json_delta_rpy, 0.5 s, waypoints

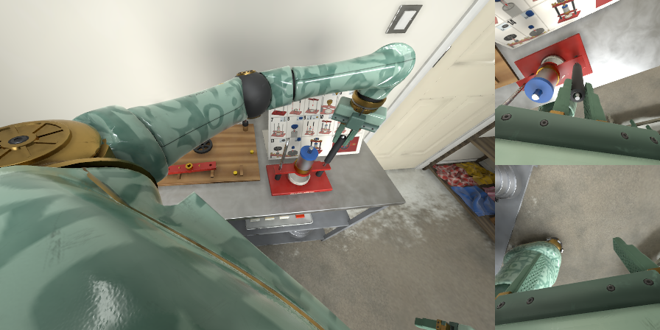R 351 -449 753, 0 0 -100, 0 -100 0, 110. L 574 54 1019, 0 -1 -100, 18 -98 1, 20. Base. Head 40 55. Camera 112 46 1391, 44 37 -82, 64 -77 0

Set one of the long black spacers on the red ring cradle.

{"right": {"position": {"x": -0.1, "y": 0.4, "z": 0.0}}, "left": {"position": {"x": 0.2, "y": -0.2, "z": -27.6}, "grip": 0.08}}
